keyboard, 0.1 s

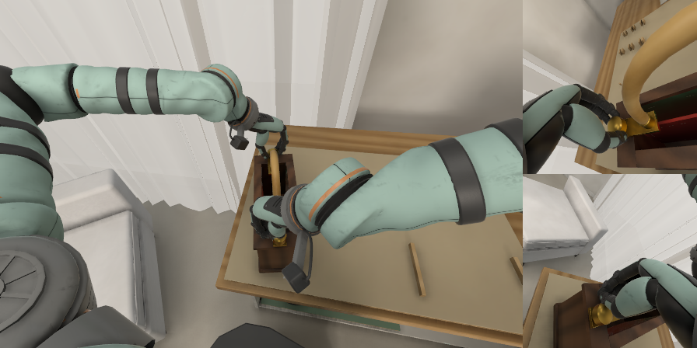R -9 379 186, -1 100 -1, -73 0 69, 0, tips 16 43 100, 21 47 105, 6 43 103. L 0 379 389, 0 100 0, -87 0 -50, 19, tips 14 -24 104, 20 -56 106, 5 -55 106. Base. Head 27 42. Camera 546, -5 76 65, 100 7 0

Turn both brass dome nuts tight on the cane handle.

R> z18 thumb 0 -4 0 index 0 4 0 middle 0 2 0 L> z2 middle 0 -1 0
